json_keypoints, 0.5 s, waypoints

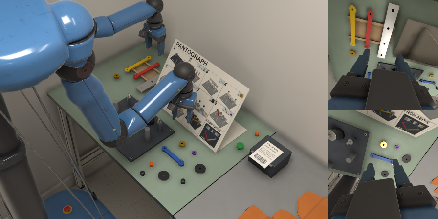R 480 -233 960, 0 0 -100, 49 -87 0, 46. L 674 141 970, 0 0 -100, 4 -100 0, 64. Base. Camera -329 -1011 2146, 47 51 -72, 74 -67 0
{"right": {"points": [479.3, -233.2, 1079.7, 463.2, -204.3, 959.7, 495.8, -262.0, 959.7]}, "left": {"points": [673.9, 141.3, 1090.3, 675.6, 99.1, 970.3, 672.1, 183.4, 970.3]}, "base": [0.0, 0.0, 0.000]}

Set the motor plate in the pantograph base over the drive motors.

{"right": {"points": [477.6, -233.2, 1080.6, 461.6, -204.3, 960.5, 494.2, -261.9, 960.6]}, "left": {"points": [672.1, 140.7, 1090.9, 673.9, 98.6, 970.9, 670.5, 182.9, 970.9]}, "base": [11.0, 0.0, 0.000]}
